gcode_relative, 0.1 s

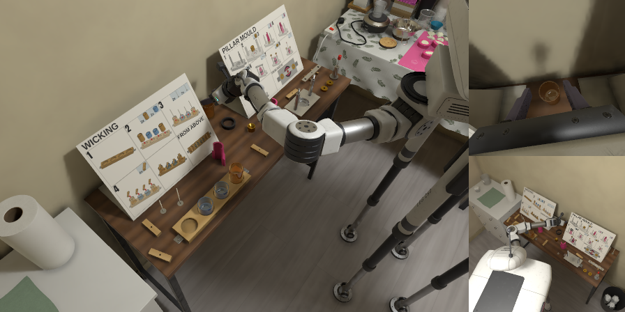R 897 -93 106, 71 -20 -67, -28 -96 -1, 63. Base. Camera 528 782 961, 18 -58 -79, -96 -30 0

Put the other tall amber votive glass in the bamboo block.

G91 G1 X2.2 Y-0.4 Z-10.1
